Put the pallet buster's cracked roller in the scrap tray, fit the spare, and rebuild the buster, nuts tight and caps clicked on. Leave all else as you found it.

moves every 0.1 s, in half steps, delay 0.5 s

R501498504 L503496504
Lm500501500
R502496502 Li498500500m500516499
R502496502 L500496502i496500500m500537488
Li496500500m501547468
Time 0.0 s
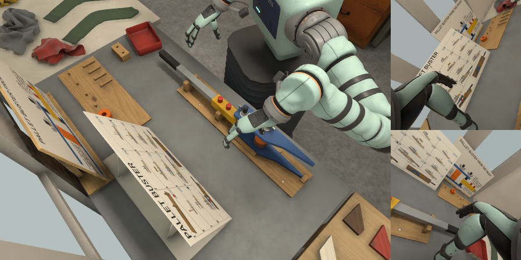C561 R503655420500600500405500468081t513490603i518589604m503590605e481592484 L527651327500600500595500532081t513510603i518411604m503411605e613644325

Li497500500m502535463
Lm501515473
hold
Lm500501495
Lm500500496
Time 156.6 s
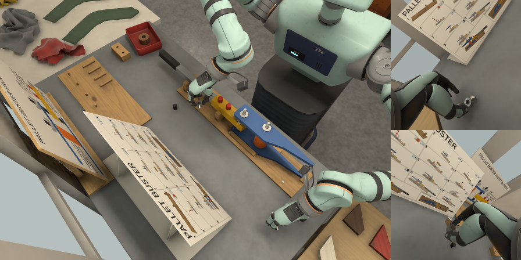C561 R501663362500600500402500478006t513526604i513552605m506538553e504603439 L553696284500600500588500548018t513482604i513439605m505463563e646661309

R545518502500514498500
R518526501
R505524503
R501512504
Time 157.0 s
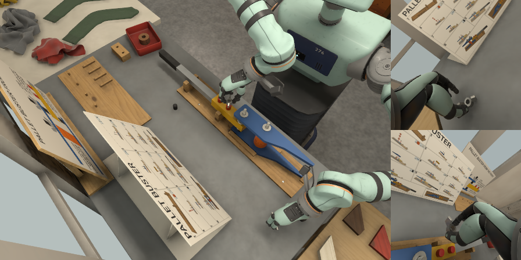C561 R523659361499600500400499502006t513526604i513552605m506538553e518597428 L553696284500600500588500548018t513482604i513439605m505463563e646661309

hold
hold
hold
hold
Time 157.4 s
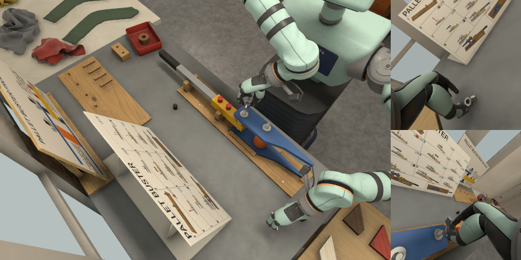C561 R534663361500600500401500513006t513526604i513552605m506538553e524599421 L553696284500600500588500548018t513482604i513439605m505463563e646661309

hold
R496496503 L499496504
hold
L499496504
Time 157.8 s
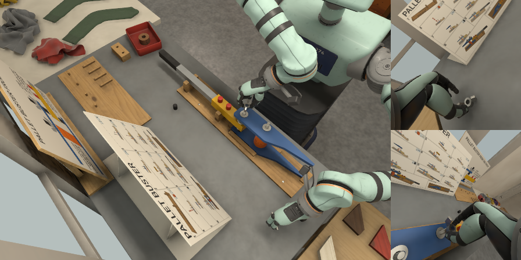C561 R534665361500600500401500513006t513526604i513552605m506538553e523599420 L553696284500600500588500548018t513482604i513439605m505463563e646661309

hold
hold
R501502504
R501508504
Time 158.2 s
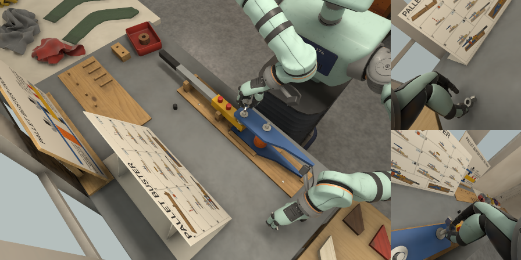C561 R534664361500600500401500513006t513526604i513552605m506538553e523599421 L553696284500600500588500548018t513482604i513439605m505463563e646661309

R500508502
R500506502
R500506502
R501506504
R501504504
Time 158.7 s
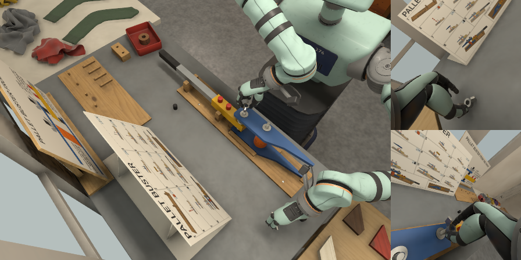C561 R534666361500600500401500513006t513526604i513552605m506538553e523599420 L553696284500600500588500548018t513482604i513439605m505463563e646661309

R501502504
hold
hold
hold
